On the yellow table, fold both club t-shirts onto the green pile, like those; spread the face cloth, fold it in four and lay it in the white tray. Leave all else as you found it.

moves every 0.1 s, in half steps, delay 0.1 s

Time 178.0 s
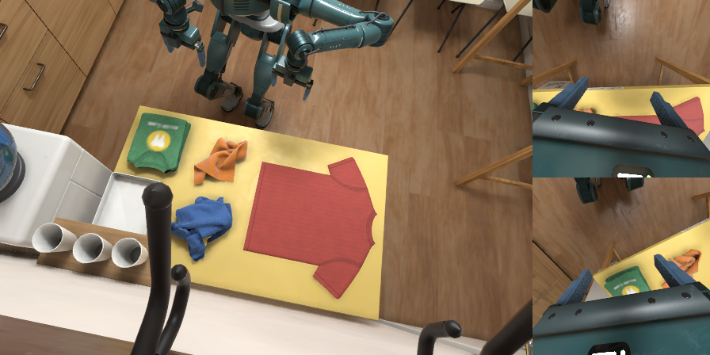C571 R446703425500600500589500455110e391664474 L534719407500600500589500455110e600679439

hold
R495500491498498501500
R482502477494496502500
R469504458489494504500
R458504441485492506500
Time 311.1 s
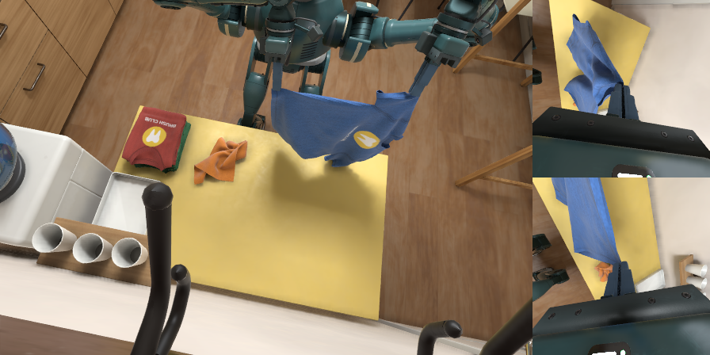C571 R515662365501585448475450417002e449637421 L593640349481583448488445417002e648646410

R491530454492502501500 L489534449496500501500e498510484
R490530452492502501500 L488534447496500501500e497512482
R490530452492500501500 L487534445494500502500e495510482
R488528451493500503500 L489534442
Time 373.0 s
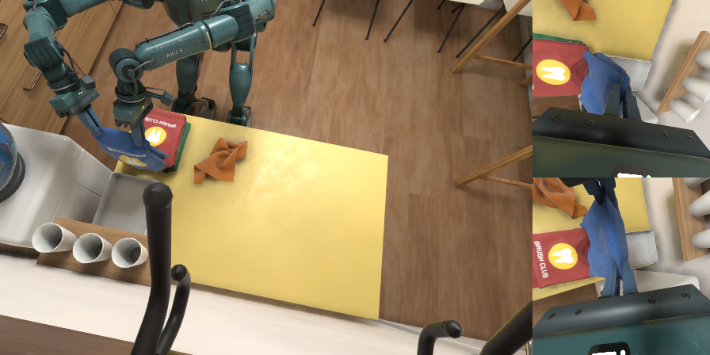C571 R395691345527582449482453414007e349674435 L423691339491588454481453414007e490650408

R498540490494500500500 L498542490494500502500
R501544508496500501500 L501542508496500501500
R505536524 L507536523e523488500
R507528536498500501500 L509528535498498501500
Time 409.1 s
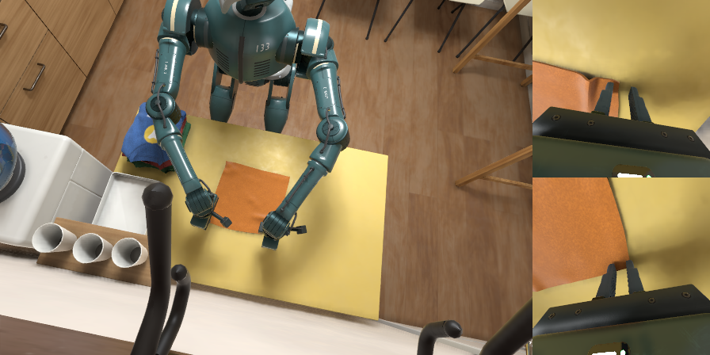C571 R465756302500600500467500406020e435696370 L518756286500600500474500403028e559685347

R500494500 L500492500
R503494501500500500513 L498492501500500500507
R503494503 L499492503
R503494501 L499492503
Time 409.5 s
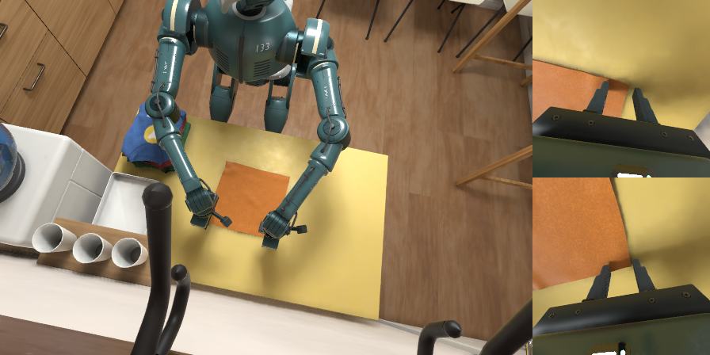C571 R465754302500600500467500406042e435696370 L518755286500600500474500403042e559684347

L501494502
hold
hold
hold
R501506504 L500506504
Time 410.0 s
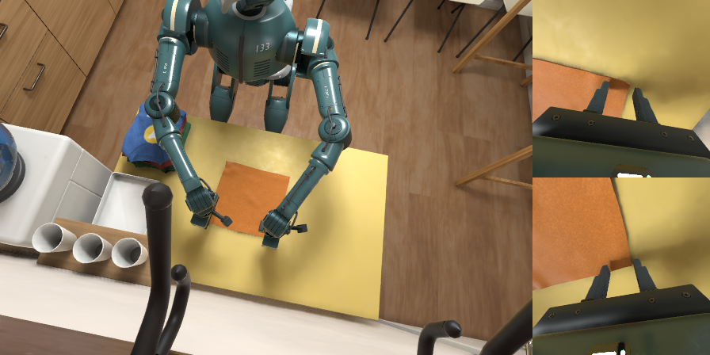C571 R465754302500600500467500406042e435695370 L518754286500600500474500403042e560683347

R502512506500500500497 L498510507500500500497
R500514504 L501512508
R501512504500500500497 L501512508
R502512506 L501512508
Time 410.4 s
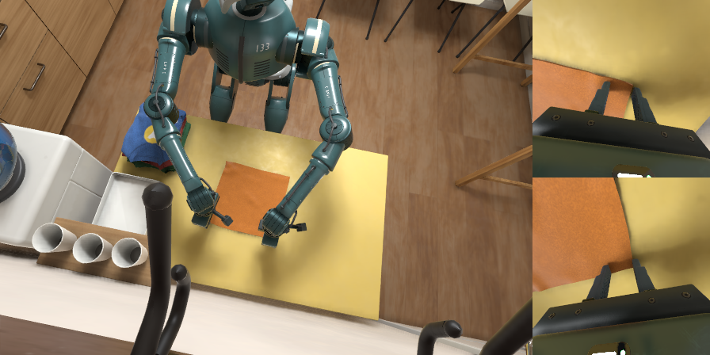C571 R465756303500600500467500406038e434696370 L518756288500600500474500403039e561684347

R501512504 L501510508500500500497
R501508502 L500506506
hold
hold
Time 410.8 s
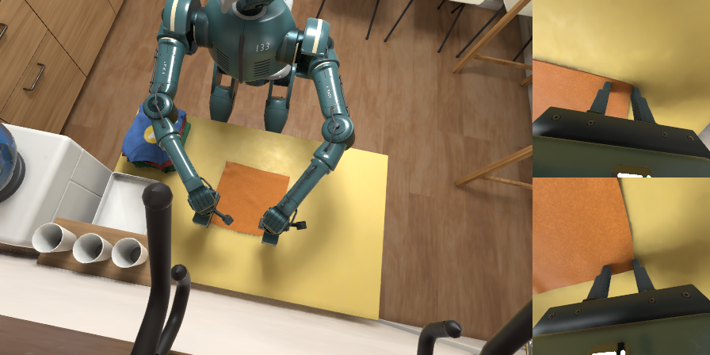C571 R466758303500600500467500406038e433697370 L518757289500600499474500403036e562684347

hold
R500506500
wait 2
R501506502500500500494 L501506502500500500496
R501506504500500500490 L501506504500500500490
R501506504 L501506504
R501506504500500500493 L501506504502500499495
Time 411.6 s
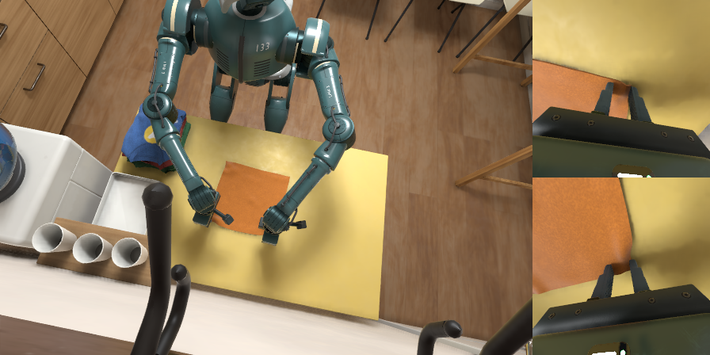C571 R466758304500600500467500406028e432698371 L518757289500600499474499403026e563684348

R502506506 L502506506
R500506504500500500495 L502506506500500500495
R500506504 L502506506
R500506504501500502494 L503506503502500499494
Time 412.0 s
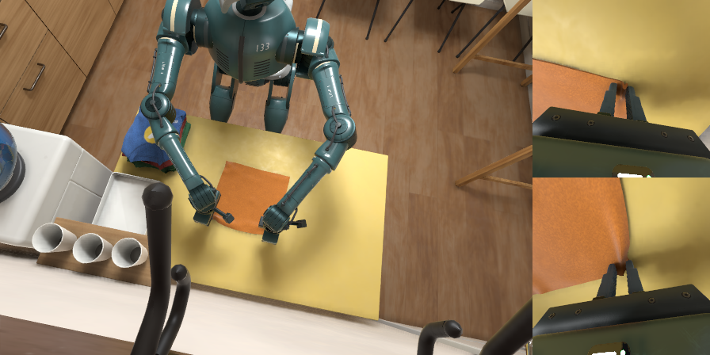C571 R466757305500600500467500406017e431698371 L518757290500600499474499403016e564683348

R502506506 L501506504
R501506504502500499497 L501506504500502500497
R500506504 L502506506
R500506504 L504506505
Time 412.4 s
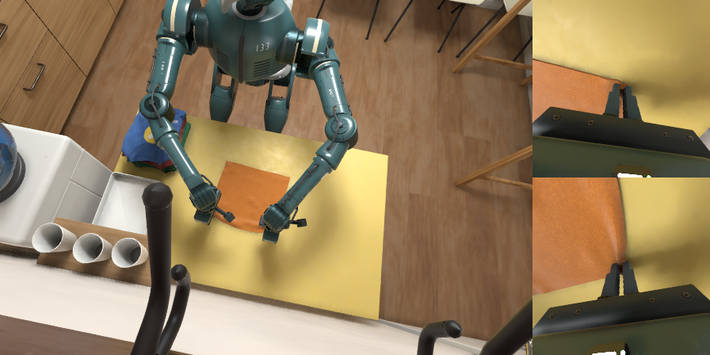C571 R467757306500600500467500406008e430698371 L519757291500600500473499404007e565683348

R502506506501500502495 L504506505
R502506506
hold
L503506501
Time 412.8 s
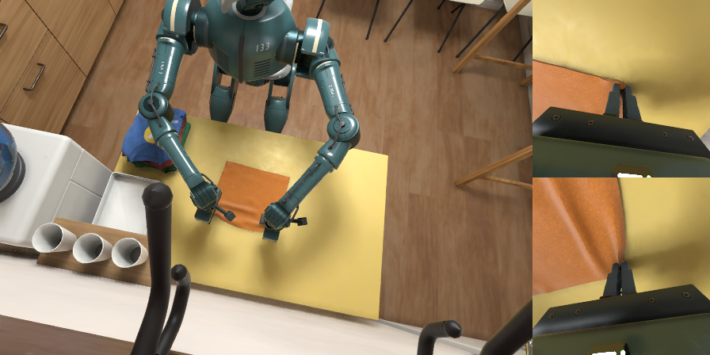C571 R467757306500600500467500406004e429698371 L519757292500600499473499404007e566683348

hold
hold
R499496503498500501500 L501496502498498501500
R500486504494498500500 L501484504496498501500e515482505
R501470508492498501500 L503470507493500505495e527472509
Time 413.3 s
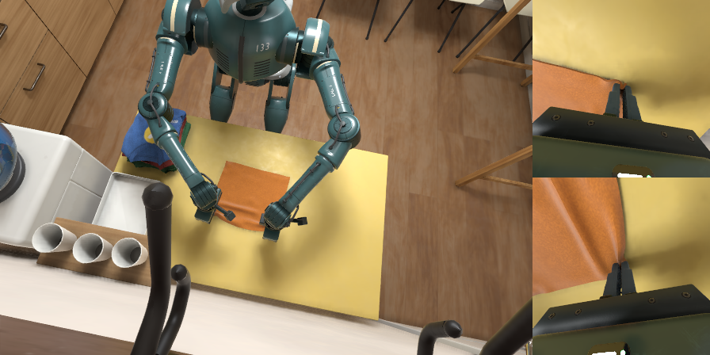C571 R467757307500600499467499406004e427697371 L519756292499600498474498403007e568681348

R503460514489498500500 L505460513490500506500e539466513
R505460519487498501500 L507460519490500506500
R507464525488498502500 L507464525489500504500
R509468529490500502500 L509468529489500504500
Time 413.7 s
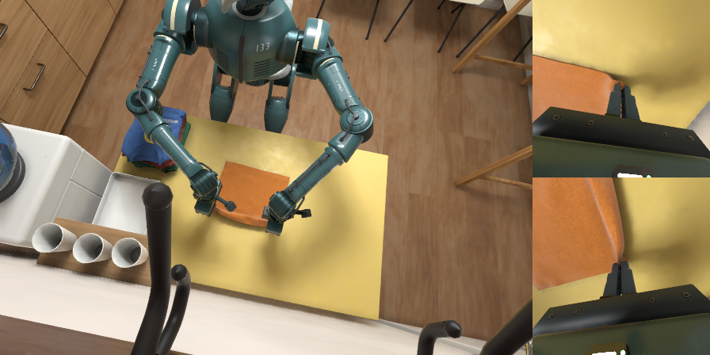C571 R468750310500600491468491406004e420694372 L520749295496600492474491404004e575676351

R508472533490500502500 L511472530490500506500
R509474535490498502500 L511476534491500505500
R512478536490498502500 L512480536491500505500
R512484538492500501500 L512482536491500505500e542482527
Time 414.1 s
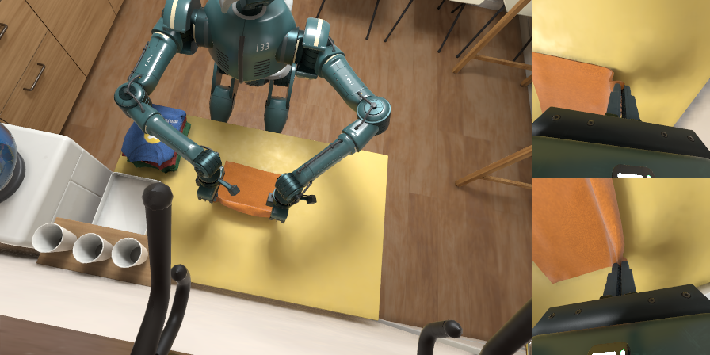C571 R470742318498598481469482407004e412690375 L522742303491598483475482405004e587670357

R511488541492500501500 L513486540491498505500
R511490541490498502500 L513492540491498504500
R513494540490498502500 L514496542491500504500
R514500542490498502500 L514498542490500506500
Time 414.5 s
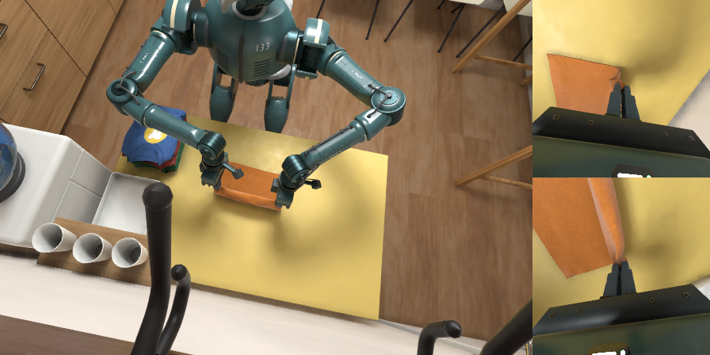C571 R472740325498597475470476408004e409689376 L525739311489597477476475406004e594668361

R512502543490500502500 L513502540490500506500
R511506541490500502500 L513508540491498504500
R513512540490498502500 L513512540491498504500
R512518538490498502500 L512518538490500506500e532508526
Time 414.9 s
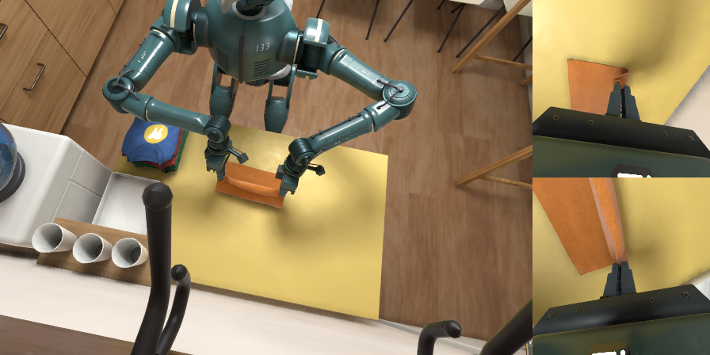C571 R475740334497594467471468410004e406689377 L528740320485594470478467408004e602670367

R511520534490500502500 L513522534490500506500e528514523
R508526533488500502500 L510526532490498506500
R509532529488498502500 L509530529490498506500
R507538523488498502500 L507536523489498504500e525540514
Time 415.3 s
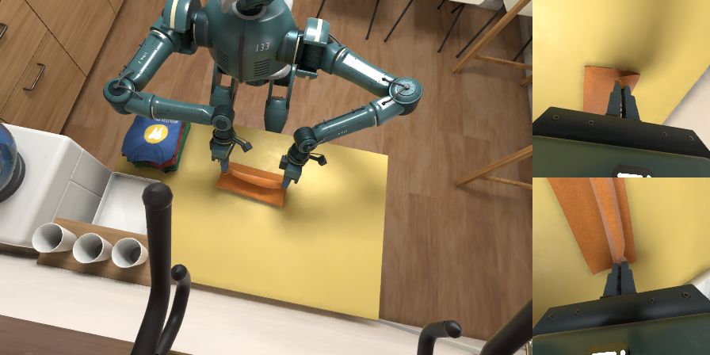C571 R478744342496591459472460413004e406691378 L530744328481591462480459411004e609673373

R506538517487500501500 L506538515489498504500
R504532509490500502500 L504532509490498506500
R501524504492500501500 L502524506
R501512502 L503512501496500501500
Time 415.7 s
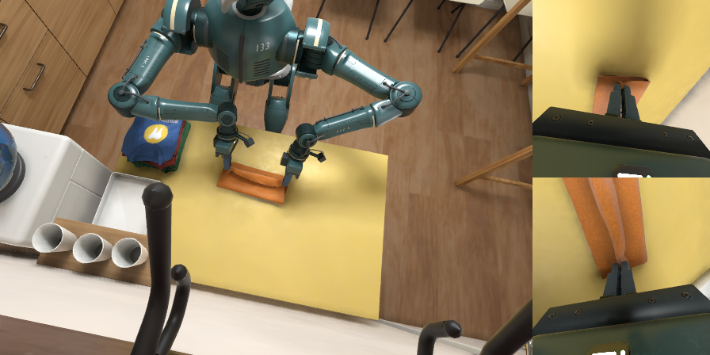C571 R479753346496587451473452417004e407696377 L532753332478586455483451414004e613681375

hold
L500502500
hold
R498502501
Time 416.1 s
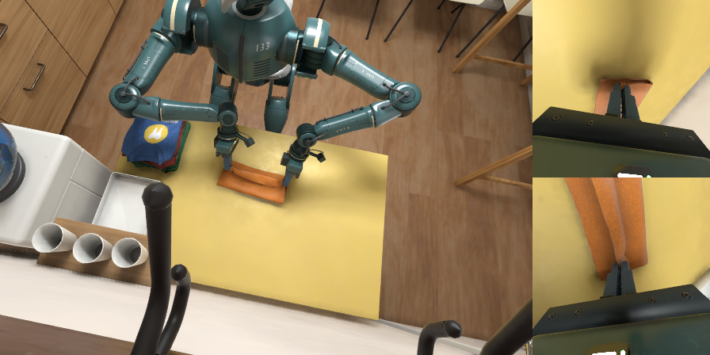C571 R479754346496586450473451417004e407697377 L532754332477586454483450415004e613682375

hold
hold
hold
R500500500504500500510 L500498500504500499510
R500498500508498499514 L501498502508500499514
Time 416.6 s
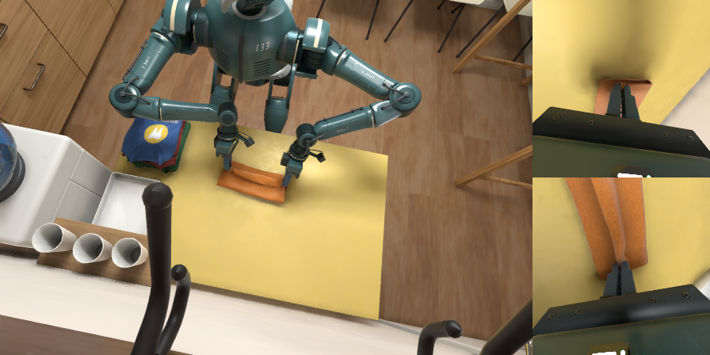C571 R479754347496587451473452417009e407697378 L532754332478587455483451414008e612681375

R500498500510498498500 L501498502508502499500
R501498502510500498507 L501498502510502498507
R501500502512500498500 L501500504512502498500
R502502506516498496500 L502502506516502496500
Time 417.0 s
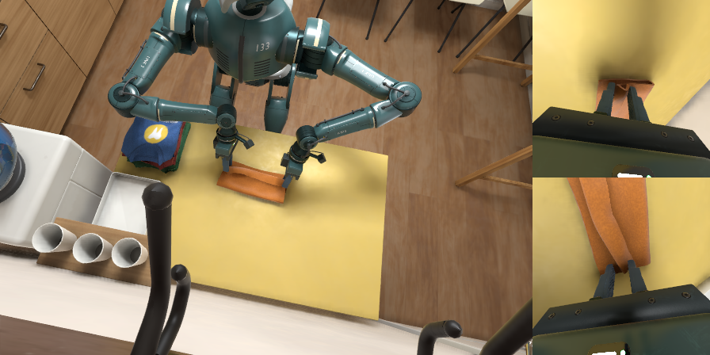C571 R479754347497590457473458413024e407696378 L532753332478590461482457411024e612680375

R505502518522498496500 L505502518521504494500
R507502529529498493500 L507502529529504493500
R509502535531498492500 L509502535531504492500
R510502537529498493500 L510502537529504493503
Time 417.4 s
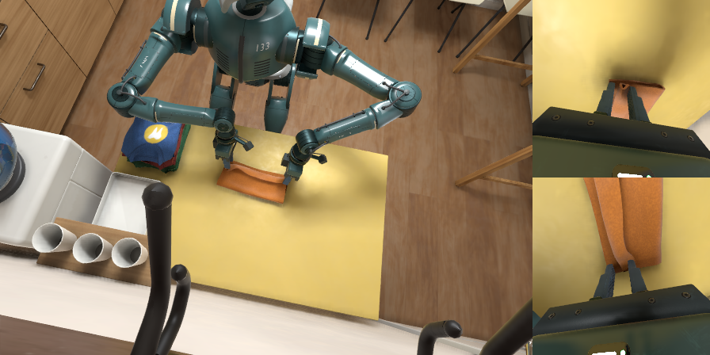C571 R481754353502597478473479406024e406697378 L533754338482597482477478405024e610678373

R510500537528498494500 L510500537528504494500e494488496
R508496531526498494505 L508494531526504494500
R502484516516500498500 L506484515515502494500
R497474503 L504474500505500496504
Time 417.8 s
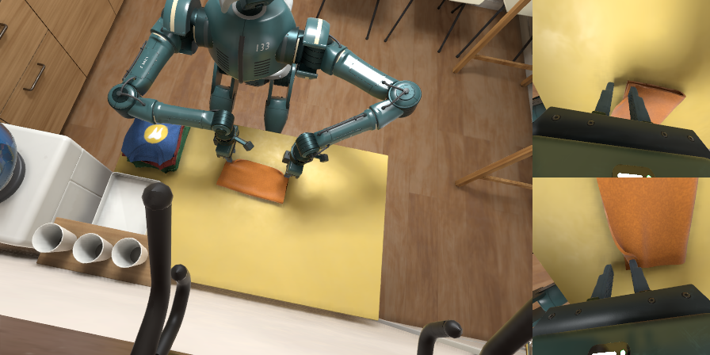C571 R482753359506600494474496404029e406699378 L535753344486599499474495403027e609676373

R497468497501500502500 L503468492
R496466495501500502503 L503468490499500498500
R497466493 L501468491
R495468493 L501470491499500498503
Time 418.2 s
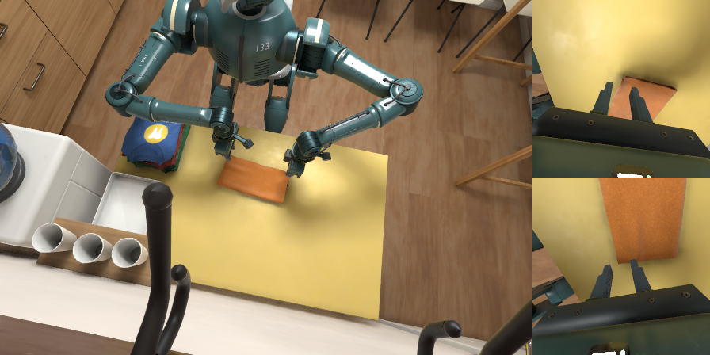C571 R481746358505600496473497404032e406695378 L536746343487599499474496403031e609674373

R495470493501500502500 L502470489
R495470491 L500470489499500498500
R498482494 L502482493
hold
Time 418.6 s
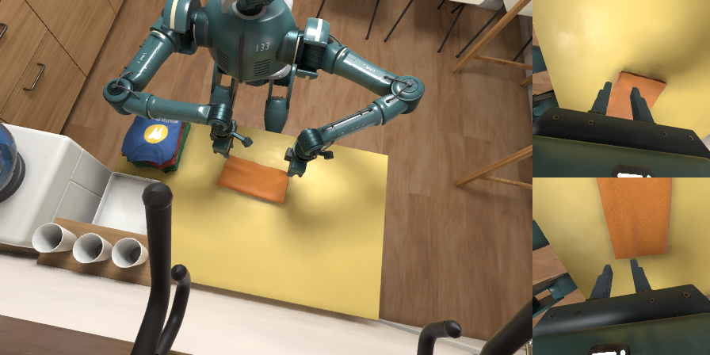C571 R480739356505600496473497404032e406691378 L536739341489599499474496403034e609672373

R500500500 L500500500
hold
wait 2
R491494499498496501503 L499502498502492499500
R480488499499490503500 L499504496502484499500
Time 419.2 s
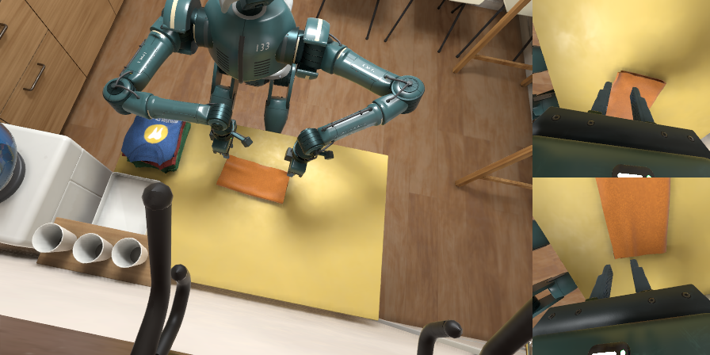C571 R480739356504600496474497404032e405691378 L536739340489599499475496403034e609672373

R471484498499486503500 L495504493504476499500e493494494
R466480496497484503500 L496506491504470500503e489490494
R460476496497484503500 L496506491504468500500
R460476496497482503500 L495504493504466499500
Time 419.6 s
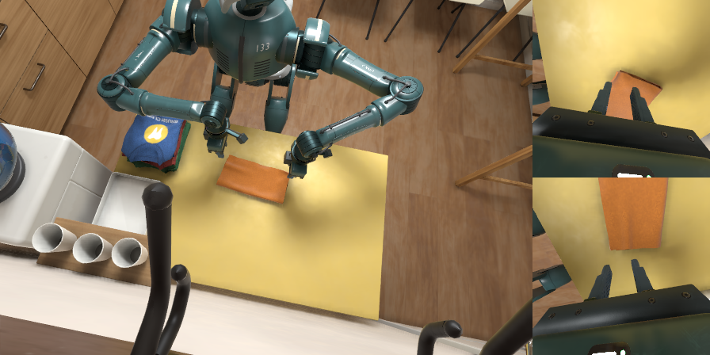C571 R473735356503600494485495401035e400688381 L535741339489599499495499400037e607671372

R460476496498480505500 L495506493504466499500
R460476496498482505503 L495506491504466500500
R460476496497482503500 L496506491504468500500
R462478495497482503500 L496506491504468499503
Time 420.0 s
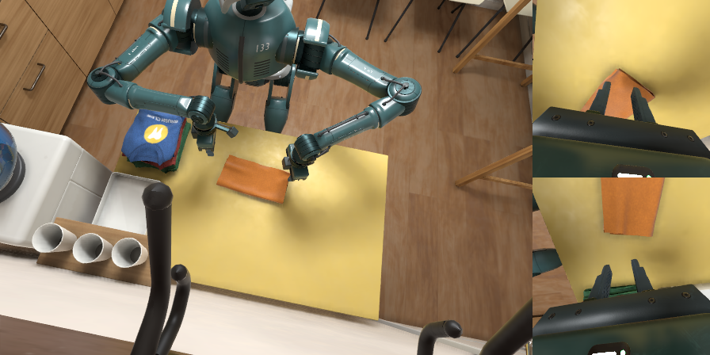C571 R466731355501600493497493400037e395686384 L534742337490599500517502402037e606671370

R463478497498484505500 L495506491504468499500
R460476496498482505500 L495506491504466500500
R460476496499482503500 L495506493504466500500e492494495
R460478496499482503500 L497506493504468499500e492492495
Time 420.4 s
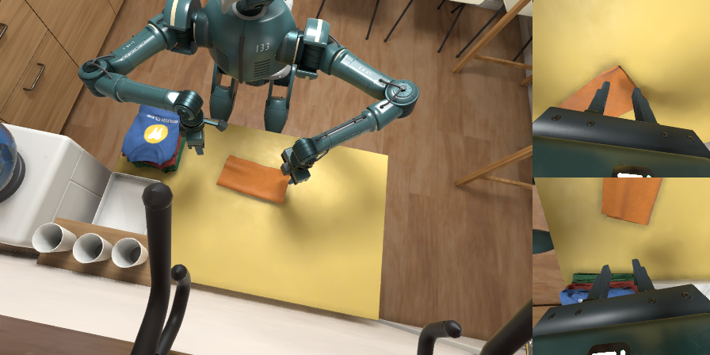C571 R457725354499600490511490401038e390684389 L533743335490600500542505409040e604671369

R460478496498482505503 L496504491502468499500e491498493
R462476495498484505500 L495504491504468500503e493498494
R462476495497484503500 L495506491504466500500e491496493
R460476496497482503500 L495506491504466499500
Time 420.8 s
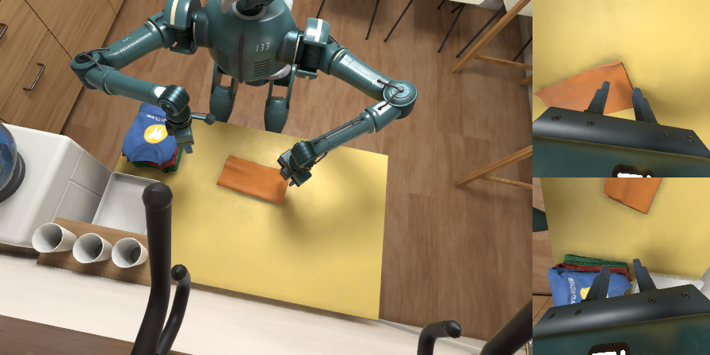C571 R447719353498599488526489404041e384682395 L532744333490599501565507425043e601669367

R460476496498480505500 L495506493504466499500
R460476496498482505500 L495506493504466500500
R462478495497482503500 L496506491504468500500
R462478495497484503503 L496504491504468500504
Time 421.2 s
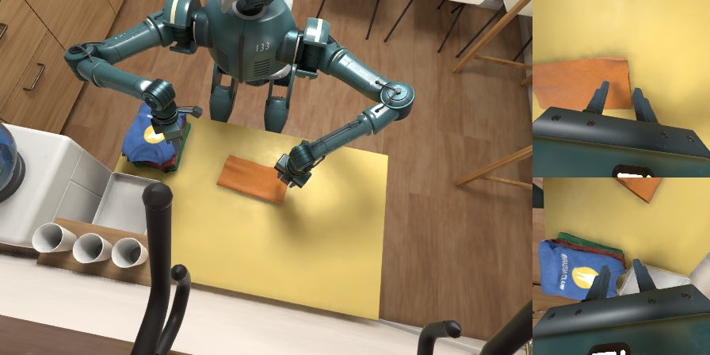C571 R440715352497599486538488408041e381680399 L531745332490600502581509442043e600669366

R460476496498484505500 L495506491504466499500
R463476497498482505500 L495506491502468499500
R469482497499486503500 L497504493502474499500e492494497
R480488497499490503500 L499502496503482501500e493492498
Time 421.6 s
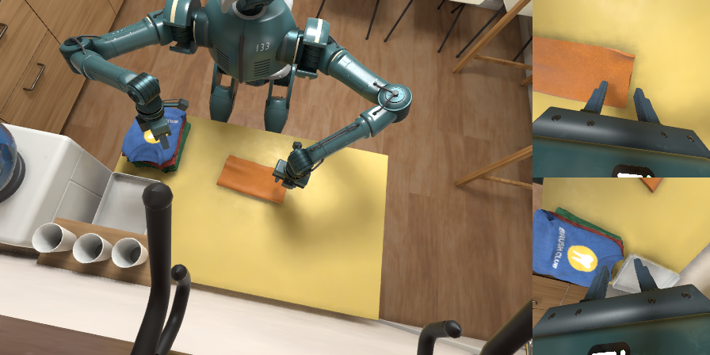C571 R430709351496599484552488415044e377679404 L530747330490599502594510466047e598669364

R489494498
L500500500500498500500
R500500500
hold
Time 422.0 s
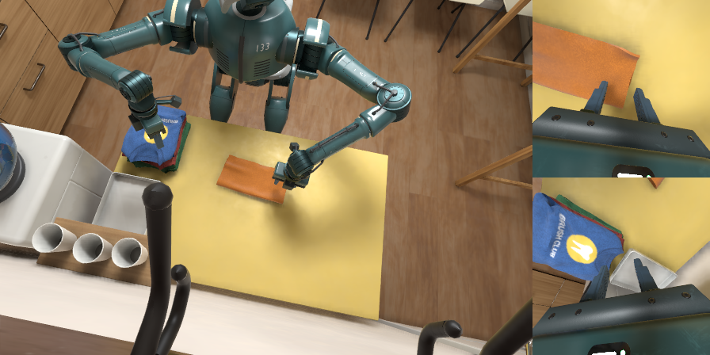C571 R428708351496599483555488417044e376679405 L530747329490599502596511473047e598669364

L500502500
L499506498
L497514499
L497522499
L497526497
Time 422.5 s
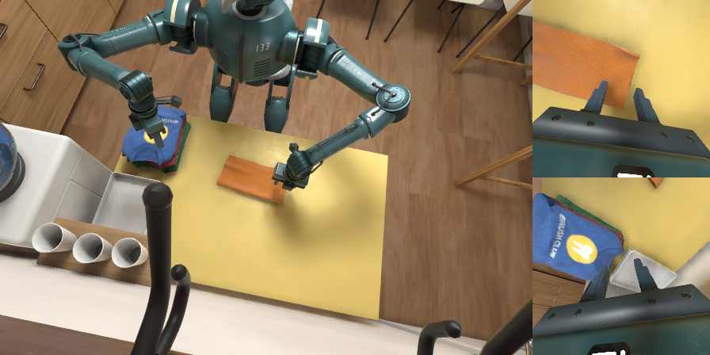C571 R428708351496598483554488417044e376679405 L530748329490599502595510472047e597669364

L497528497
L497528497e497520493
L497524497e500524494
L497516499e500520496
